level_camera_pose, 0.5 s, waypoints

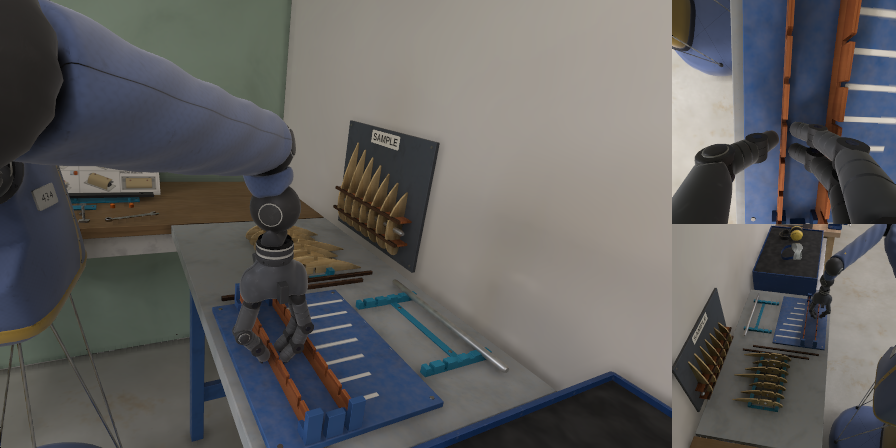R -60 447 608, 5 100 5, 89 -6 45, 13, tips 0 -18 177, 15 17 178, -15 17 178. Base. Camera 497, 4 32 95, 99 -11 0
R485612402505600505589494545013t500500500i500500500m500500500 B500500500

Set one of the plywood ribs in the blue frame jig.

R485605402505600505589494545016t500499500i500501500m500501500
